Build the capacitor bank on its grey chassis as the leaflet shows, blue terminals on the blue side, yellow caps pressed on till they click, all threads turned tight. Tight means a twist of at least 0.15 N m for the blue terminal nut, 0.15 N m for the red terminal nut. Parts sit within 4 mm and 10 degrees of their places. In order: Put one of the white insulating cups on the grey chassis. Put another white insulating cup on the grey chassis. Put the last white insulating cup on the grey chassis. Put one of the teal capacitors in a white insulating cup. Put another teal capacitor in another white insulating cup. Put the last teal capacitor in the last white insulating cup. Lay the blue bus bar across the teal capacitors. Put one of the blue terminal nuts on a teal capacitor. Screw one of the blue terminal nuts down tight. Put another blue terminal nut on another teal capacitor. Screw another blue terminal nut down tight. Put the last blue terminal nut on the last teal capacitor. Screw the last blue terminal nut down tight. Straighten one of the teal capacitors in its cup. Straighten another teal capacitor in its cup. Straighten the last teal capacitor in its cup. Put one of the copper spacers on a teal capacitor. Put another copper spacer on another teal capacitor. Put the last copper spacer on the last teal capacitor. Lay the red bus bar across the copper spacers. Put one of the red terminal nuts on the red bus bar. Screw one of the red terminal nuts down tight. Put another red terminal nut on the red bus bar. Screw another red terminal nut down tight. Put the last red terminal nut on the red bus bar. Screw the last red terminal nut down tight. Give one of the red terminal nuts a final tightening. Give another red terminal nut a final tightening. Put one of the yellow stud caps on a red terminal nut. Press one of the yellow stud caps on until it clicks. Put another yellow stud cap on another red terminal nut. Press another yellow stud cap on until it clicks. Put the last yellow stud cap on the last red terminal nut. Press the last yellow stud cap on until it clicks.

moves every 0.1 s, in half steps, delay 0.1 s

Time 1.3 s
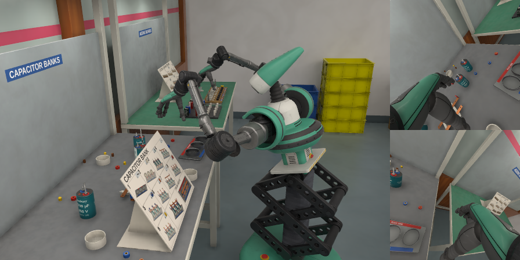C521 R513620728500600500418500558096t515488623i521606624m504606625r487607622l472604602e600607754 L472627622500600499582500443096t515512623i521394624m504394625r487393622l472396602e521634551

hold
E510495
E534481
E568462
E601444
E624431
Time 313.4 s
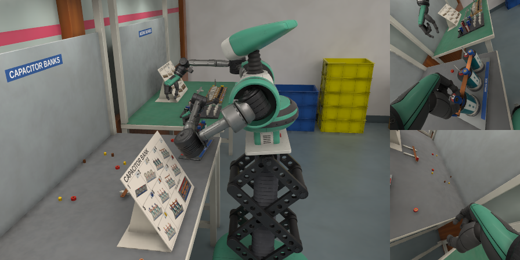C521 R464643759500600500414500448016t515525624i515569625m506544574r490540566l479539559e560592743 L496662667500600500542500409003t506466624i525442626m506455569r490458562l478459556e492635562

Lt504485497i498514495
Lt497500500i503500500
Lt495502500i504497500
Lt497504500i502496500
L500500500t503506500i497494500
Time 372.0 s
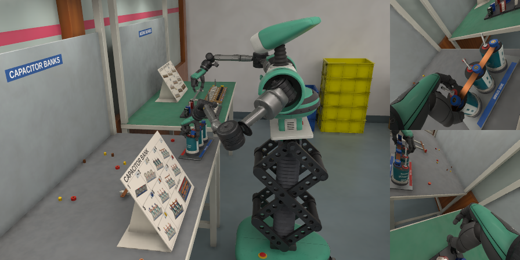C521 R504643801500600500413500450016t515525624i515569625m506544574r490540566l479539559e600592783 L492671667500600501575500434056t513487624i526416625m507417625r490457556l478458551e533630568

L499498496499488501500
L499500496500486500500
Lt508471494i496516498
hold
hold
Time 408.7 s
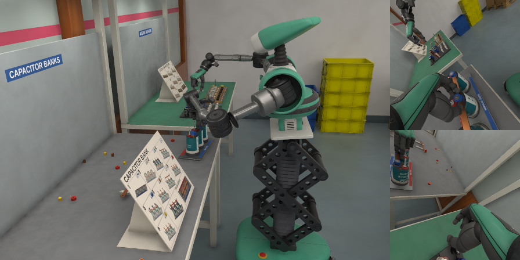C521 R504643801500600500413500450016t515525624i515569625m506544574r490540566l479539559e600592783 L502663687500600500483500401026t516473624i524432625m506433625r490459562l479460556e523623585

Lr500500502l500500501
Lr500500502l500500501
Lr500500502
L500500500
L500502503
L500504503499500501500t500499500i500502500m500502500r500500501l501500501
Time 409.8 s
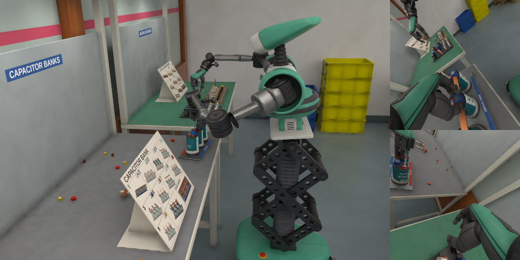C521 R504643801500600500413500450016t515525624i515569625m506544574r490540566l479539559e600592783 L502664688500600499489499401019t515470624i524436626m506436625r490460566l479461560e523623585

Lt500497501m500499500
Lt500497501
Lt500496500
Lt500494500
Lt501490497i499505499m500506498r500500499l500500499
Lt502480492i498511497m499511496r500500497l500500497
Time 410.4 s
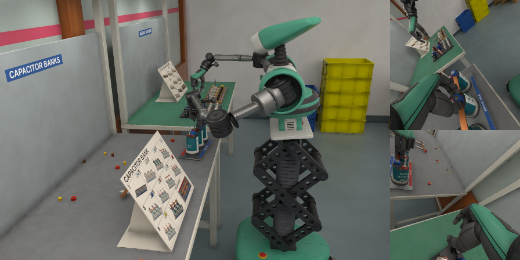C521 R504643801500600500413500450016t515525624i515569625m506544574r490540566l479539559e600592783 L502664688500600499489499401016t515466625i524434626m506435626r490460566l479461560e523623585

Lt503472487i498515495m499515493
Lr500500497l501500497
Lm500514494r500500497
Ll501500498
Lr500500497l500500498
hold
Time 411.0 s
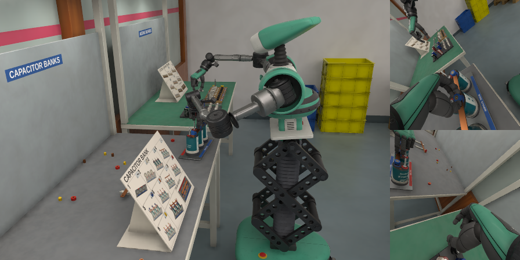C521 R504643801500600500413500450016t515525624i515569625m506544574r490540566l479539559e600592783 L502664688500600499489499401013t515464624i524436625m506437625r491460560l479461554e523623585

Lr499500497l500500498
L500498500500502500500
L500498500500514500500
L500498500500526500500i497514495r500499499l500499499
L500498500501534501500
L500498500501536501500
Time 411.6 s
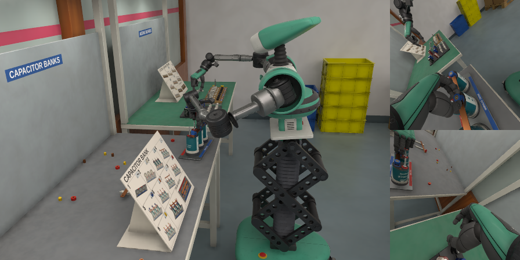C521 R504643801500600500413500450016t515525624i515569625m506544574r490540566l479539559e600592783 L502664688500600499477499403013t517464624i524436625m506437625r490460557l479460552e523623586

L500498500500536500500i498515495r500499499l500499499
L503498500500534500500t499473488
L503498500500534500500
L503498500500532500500t496473488m500511495r500498499l500499500
L501498499500522500500
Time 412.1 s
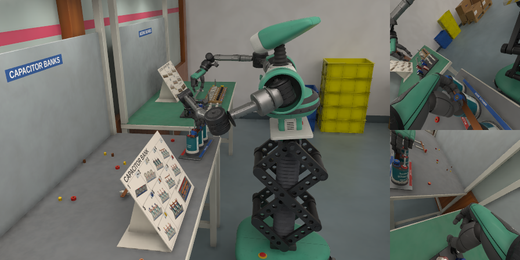C521 R504643801500600500413500450016t515525624i515569625m506544574r490540566l479539559e600592783 L502664688499600500447500415012t520464624i524435625m506439625r490458556l478458551e521623594

hold
Lt495473488
hold
L503498497500502500500t494473488
L501498499500514500500
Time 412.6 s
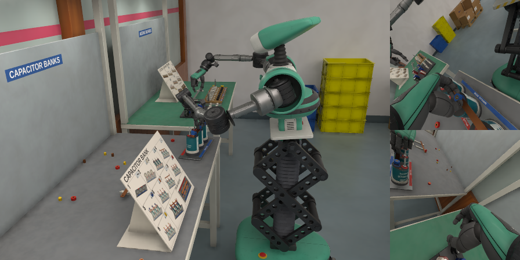C521 R504643801500600500413500450016t515525624i515569625m506544574r490540566l479539559e600592783 L502664688499600500443500418012t520464624i524435625m506438625r490457556l478458551e521623595

L501498499497524500500
L501498499497520500500t493473488
L503498497500510500500
L503498497
Lt492473487
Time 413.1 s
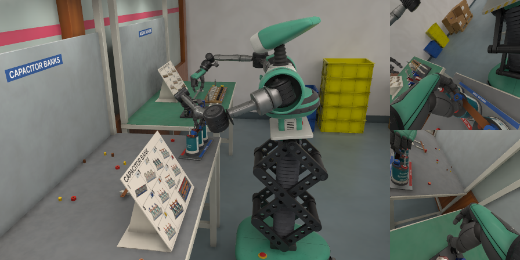C521 R504643801500600500413500450016t515525624i515569625m506544574r490540566l479539559e600592783 L502664688499600500434500425012t519464624i524435625m506438625r490457556l478458551e521622598

L501498499500500500500
hold
hold
Lt491473487
L501498499500500500500
hold
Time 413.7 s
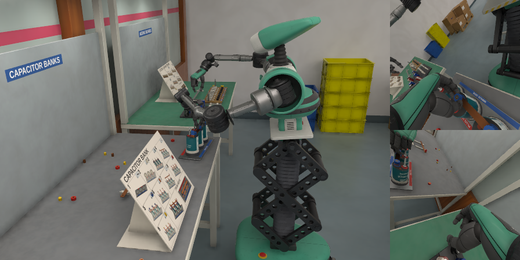C521 R504643801500600500413500450016t515525624i515569625m506544574r490540566l479539559e600592783 L502664688499600501434500425013t519464624i524435625m506438625r490457556l478458551e521623598

Lt501476490
Lt513488496m499509496
Lt512493497m499508496
Lt511493496i498511496m499509496
L496502493i498512496
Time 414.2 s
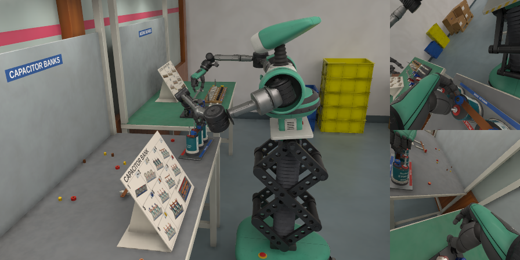C521 R504643801500600500413500450016t515525624i515569625m506544574r490540566l479539559e600592783 L502664689499600501434500425000t506445616i523440624m506440624r490457556l478458551e521623599

Lt510495496i498511496m499509496
Lt509505501i499506498m499504498r500502502l500501501
Lt505520505i500498500m500495501r500501504l501502505
Lt503529507i500493501m500490502r500501506
Lt505530508i500493501r500501505
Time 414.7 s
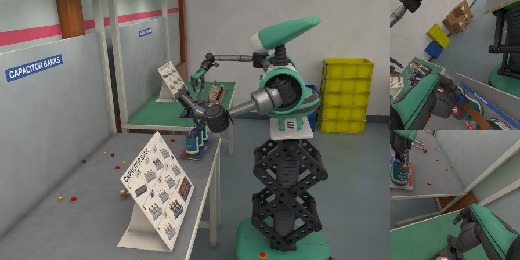C521 R504643801500600500413500450016t515525624i515569625m506544574r490540566l479539559e600592783 L502663689499600501434501425000t507452616i523438625m506438625r490458559l478460554e521623599

Lt509526507m500495501l500500502
Lt508511503i500499500m500499500r500500502l500500502
Lt503499501m500501500r500500502
Lt500494500m500502499l500500502
Lm500502499r500500502
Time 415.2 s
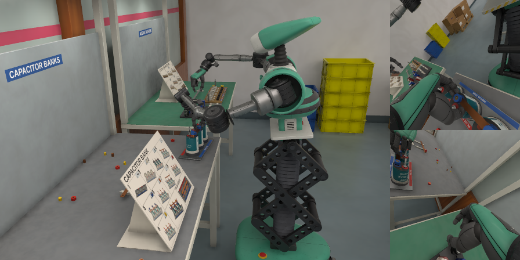C521 R504643800500600500413500450016t515525624i515569625m506544574r490540566l479539559e600592783 L502664688499600501434500425032t516478624i523433625m506431626r490459564l478460558e521623598

hold
Lr500501501l501501501
Lt500499501
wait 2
L501472499499502501500
L503448500497500500500m500499500
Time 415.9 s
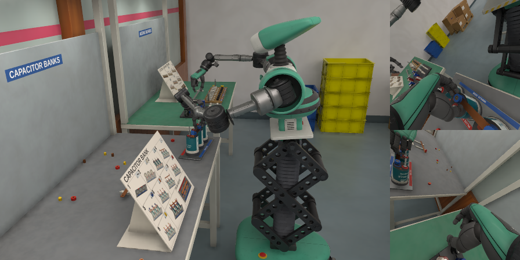C521 R504643801500600500413500450016t515525624i515569625m506544574r490540566l479539559e600592783 L502664688499600500434500425026t515474625i523433625m506433625r490460566l479461560e521622598

L505436506500494500500
L508448515500484500500
L509464532500474500500
L516480548499466499500
L519494555500462497500
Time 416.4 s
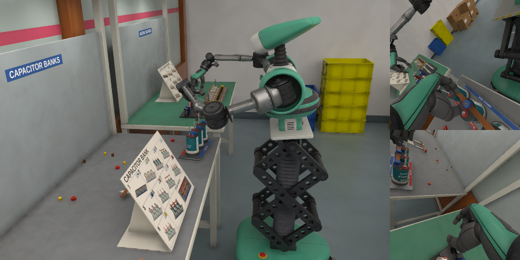C521 R504643801500600500413500450016t515525624i515569625m506544574r490540566l479539559e600592783 L503652691499600500442499419027t515474625i523433625m506432625r490460566l479461560e519618599

L519502555501460499500
L518510554501462499500e499498517
L517516552500464500500
L513522542500470500500
L511524528500478500500
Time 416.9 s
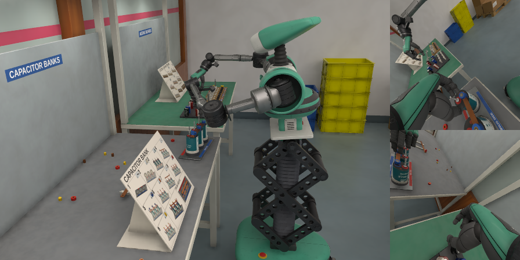C521 R504643801500600501413500450016t515525624i515569625m506544574r490540566l479539559e600592783 L507653705500600499471500404027t515474625i523433625m506432625r490460566l479461560e519618603

L505518512500488500500
L501506504
hold
hold
L501514499
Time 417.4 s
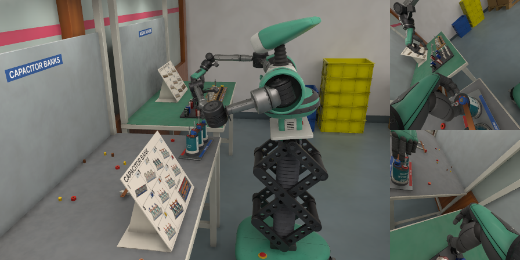C521 R504643801500600500413500450016t515525624i515569625m506544574r490540566l479539559e600592783 L508656709500600499481500402027t515474625i523433625m506432625r490460566l479461560e520619605

L501530499
L500538497
L499532499
L499520499
L500506500
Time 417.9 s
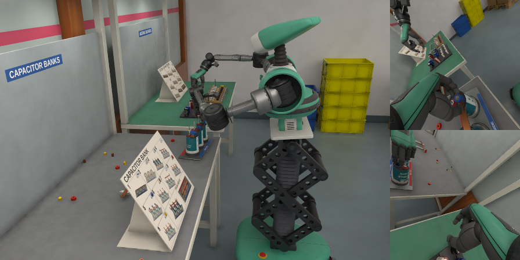C521 R504643801500600500413500450016t515525624i515569625m506544574r490540566l479539559e600592783 L508664709500600499481500402027t515474625i523433625m506432625r490460566l479461560e521623605

hold
Lt500496500m500503500
Lt500493500m500505500
Lm500505500
Lt499494500m500500499
Lt499494499m500499499
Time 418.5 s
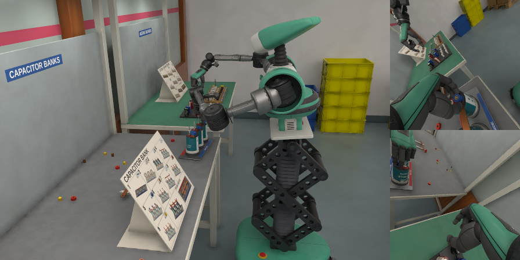C521 R504643801500600500413500450016t515525624i515569625m506544574r490540566l479539559e600592783 L508664709500600500481500402019t516468625i523433625m506435626r490460566l479461560e521623605

Lt500494500
Lt501494498i500503499m500504499
Lt502485494i499508498m500510497r500499498l500500498
Lt503475489i499513496m499515495r500500497l500500497
Lt503474488i498514496m499515494l501500497
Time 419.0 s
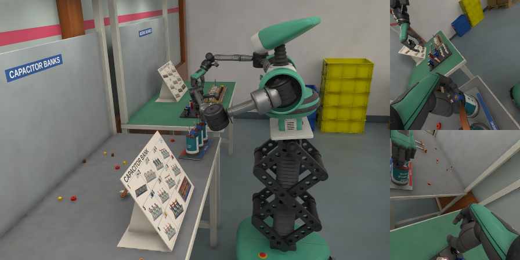C521 R504643801500600500413500450016t515525624i515569625m506544574r490540566l479539559e600592783 L508664709500600499481499402014t515464624i524434625m506435625r490460565l479461558e521623605

Lr500500497l501499497
Lt502481493i498509498m501509497r500500497
Lt502483493l500500498
Lr499500497l500500498
Lt502482493l500500498
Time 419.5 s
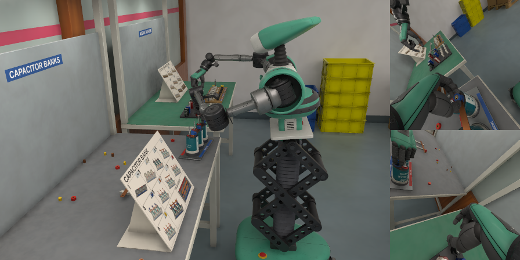C521 R504643801500600500413500450016t515525624i515569625m506544574r490540566l479539559e600592783 L508664709500600500481500402014t515464624i524434625m506436625r491460560l479460554e521623605

hold
Lr500499498l500499498
hold
L501498499500510500500
L501498499500522500500r500499499l500499499
L500498500500530500500
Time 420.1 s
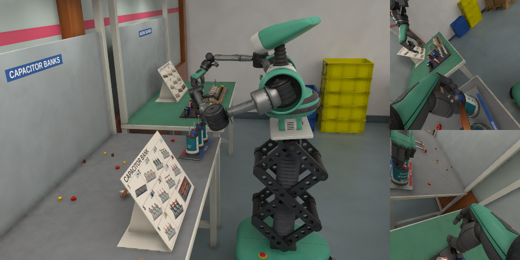C521 R504643801500600500413500450016t515525624i515569625m506544574r490540566l479539559e600592783 L508664709500600500477500403014t516464624i524434625m506436625r490459557l478459552e521623605

L500498500500530500500
L500498500500530500500r500498499
L501498499500530500500
L501498499500530500500t499478491i499511497m500510496
L501498499500530500500t498475489i499513495m500511495
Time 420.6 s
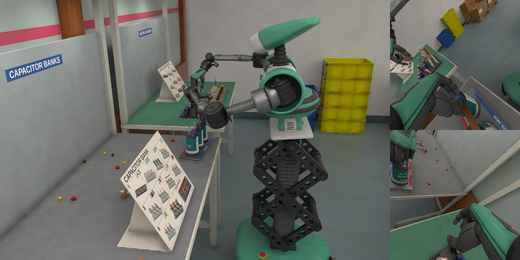C521 R504643801500600500413500450016t515525624i515569625m506544574r490540566l479539559e600592783 L508664709500600500450500413013t519464624i523434625m506437625r490457556l478458551e521622612

L501500499500530500500t498474488i498514495
L501500499500530500500t496474488
L501498499500530500500
L503498497500528500500i499515495
L503498497499520501500t493475489
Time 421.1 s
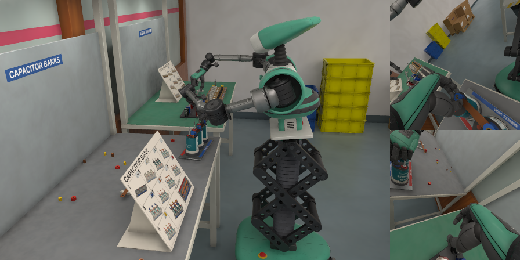C521 R504643801500600500413500450016t515525624i515569625m506544574r490540566l479539559e600592783 L508664709501600500432500427012t521463624i523433625m506438625r490457556l478458551e522621617

hold
hold
L501498499500500500500
Lt492475488
hold
Lt491475488
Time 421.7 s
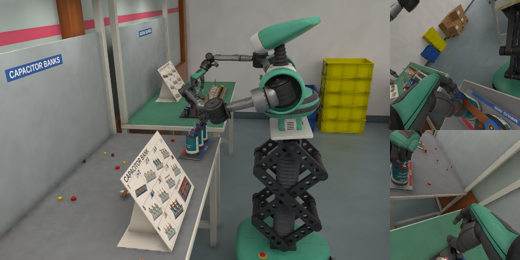C521 R504643801500600500413500450016t515525624i515569625m506544574r490540566l479539559e600592783 L508664709500600500428500431012t521463624i523433625m506438625r490457556l478458551e522620620

Lt492478491i499513496m500509496
Lt496491497i500505499m500504499
Lt501500500i500499500m500499500
Lt500501500
Lt500501500i500498500m500498500
Lt499501500i500498500m500498500
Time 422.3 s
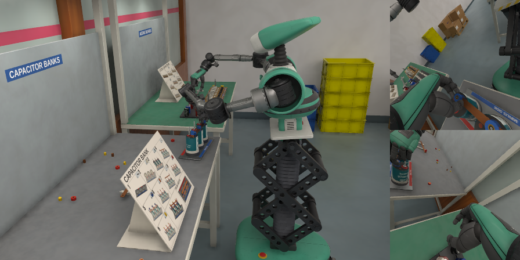C521 R504643801500600500413500450016t515525624i515569625m506544574r490540566l479539559e600592783 L508664709500600500428500431017t521466624i524432625m506436625r490457556l478458551e522620620

Lt500502500i500497500m500497500
Li500499500m500497500
Li500502500
Lt498504500i500503500m501500500r500501502l500501501
Lt496505500i500503500r500504503l501503503
Lt496505500r500502506l501502505
Lt497503500r500501504
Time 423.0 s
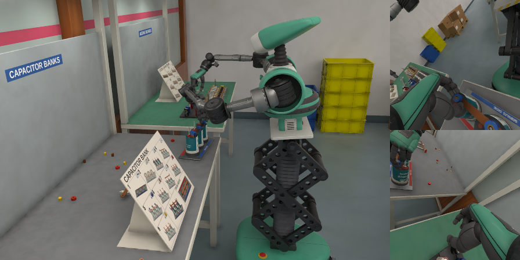C521 R504643801500600500413500450016t515525624i515569625m506544574r490540566l479539559e600592783 L508664709500600500428500431024t517472625i524433625m507433625r490460559l479461554e522620620

Ll500501503
Lr500500502l500500502
hold
Lr500500502
Lr500500502l500500501
L501480499
L500456497t500502500i500499500m500498500
L499444496500496500500t499507500i500493500m500493500l501500501
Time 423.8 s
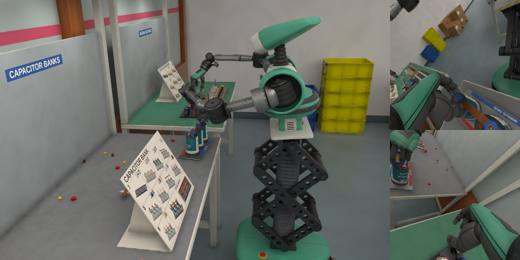C521 R504643801500600500413500450016t515525624i515569625m506544574r490540566l479539559e600592783 L508663709500600500428500431025t516473625i524433625m507433625r490460564l478461558e522620620

L500452494500490500500t499513500i500487500m500487500r500500501
L497460484500480500500t499516500i500484500m500484500
L490468474500472500500t500517500i500483500m500483500l500500501
L485478462500464500500t500516500i500485500m500485500
L485486459499462499500
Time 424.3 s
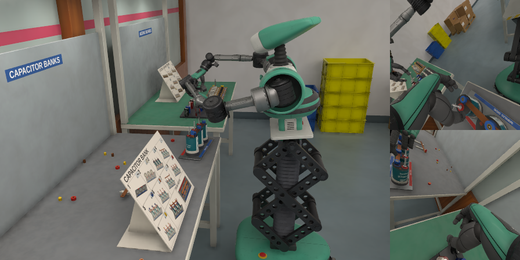C521 R504643801500600500413500450016t515525624i515569625m506544574r490540566l479539559e600592783 L507651706500600500437500422061t515491625i524415625m507415625r490460565l479461559e520617614

L484490461500462500500e494500436
L484492464500462500500
L487494464500462500500
L487496464500462500500
L487498464500462500500
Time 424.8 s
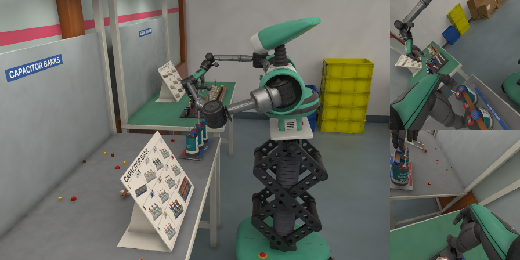C521 R504643801500600500413500450016t515525624i515569625m506544574r490540566l479539559e600592783 L503648696500600500466500406081t515502625i524405625m507405625r490460566l479461560e519618598

L485498465499462499500
L486498467499462499500
L486498467500462500500
L486500467500462500500
L486500467500462500500
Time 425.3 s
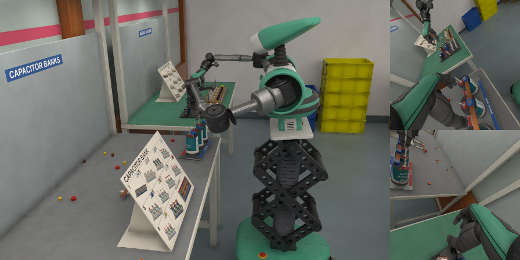C521 R504643801500600500413500450016t515525624i515569625m506544574r490540566l479539559e600592783 L500648688500600500500500400081t515502625i524405625m507405625r490460566l479461560e521618585

L488502465500462500500
L487502464500462500500e511492461
L487504464500462500500
L485504465500462500500
L484508464499462499500
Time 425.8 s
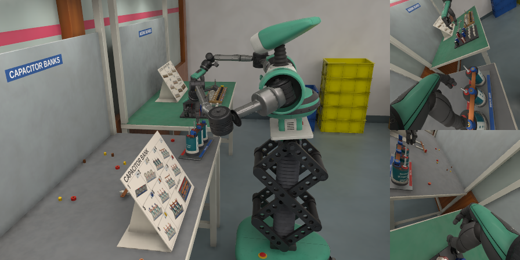C521 R504643801500600500413500450016t515525624i515569625m506544574r490540566l479539559e600592783 L496648679500600500533500406081t515502625i524405625m507405625r490460566l479461560e524617575

L482510462499462499500
L485516462500464500500
L488522465500466500500
L492526475500470500500
L495524488499478501500
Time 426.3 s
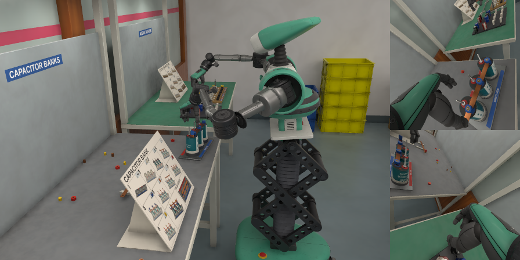C521 R504643801500600500413500450016t515525624i515569625m506544574r490540566l479539559e600592783 L492653668500600500564500423081t515502625i524405625m507405625r490460566l479461560e528619567

L499516496499488501500
hold
L500500500
L500500500500500500500
hold
L501512499
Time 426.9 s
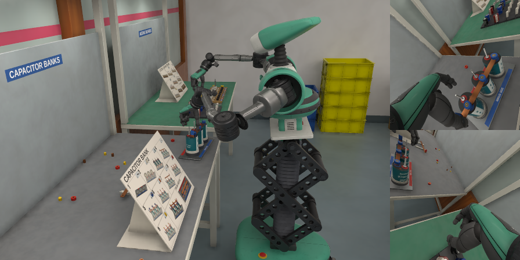C521 R504643801500600500413500450016t515525624i515569625m506544574r490540566l479539559e600592783 L492656668500600500570500429081t515502625i524405625m507405625r490460566l479461560e528620568

L501526499
L501538499
L501540499500498500500
L501540499
L501540499e504508499
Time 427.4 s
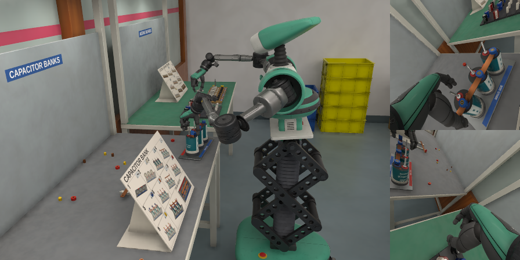C521 R504643801500600500413500450016t515525624i515569625m506544574r490540566l479539559e600592783 L492664667500600500570500429081t515502625i524405625m507405625r490460566l479461560e530623567

L500536500
L499530499500500500500
L500520500
hold
hold
